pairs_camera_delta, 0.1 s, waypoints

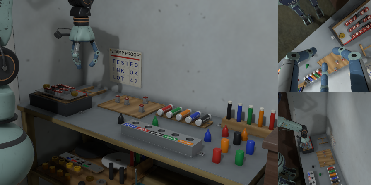R -219 -112 1348, -2 96 29, 26 -28 92, 50, tips 0 -33 147, 29 16 147, -29 16 146. Base. Camera 517, 1 -96 -29

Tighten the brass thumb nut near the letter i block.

done
